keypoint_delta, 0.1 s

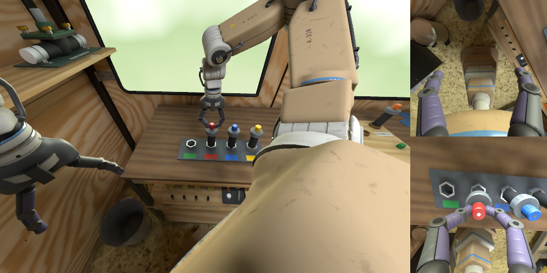R 30 390 454, 2 100 0, 100 -2 -1, 17, tips 0 -17 144, 0 16 146. L -253 289 115, 0 100 0, 62 0 79, 126, tips 0 75 146, 0 -74 147. Base. Head -52 45. Camera 542, 0 71 70, 100 0 0

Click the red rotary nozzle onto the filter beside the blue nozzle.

R500502500516499500485499500t500519492i500471485 L500500500500500500500500500
